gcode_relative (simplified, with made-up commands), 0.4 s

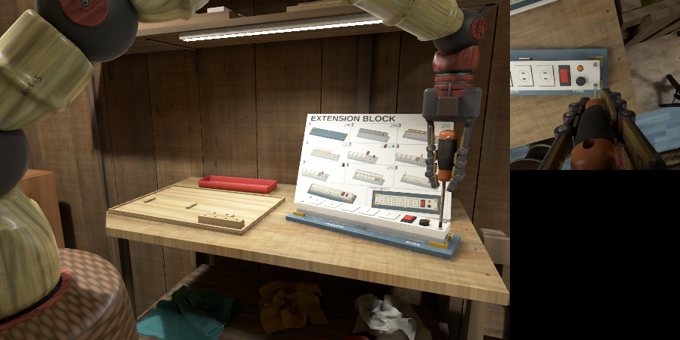R 706 -380 956, 0 0 -100, 7 -100 0, 27. Base. Camera -48 -530 1130, 74 64 -21, 65 -76 -2

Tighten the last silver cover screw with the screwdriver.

G91 G1 X0.6 Y1.8 Z-1.6 A0.0 B-0.1 C-23.4 S0.0
